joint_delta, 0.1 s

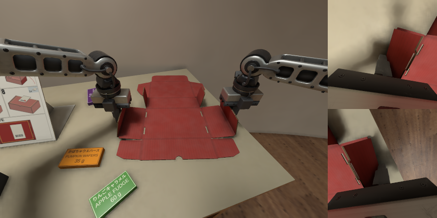R joints 92 66 -96 105 -91 87 -132, 423 -322 24, -1 -1 -100, -15 -99 1, 0. L joints 108 21 -119 87 -71 70 -130, 484 94 24, 0 1 -100, -15 -99 -1, 0. Torso joints 277. Base. Head -10 42. Camera 123 -14 377, 73 -13 -67, -17 -99 0

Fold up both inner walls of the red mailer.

R534490493504524514511501 L515494515498517516503501 B500500500
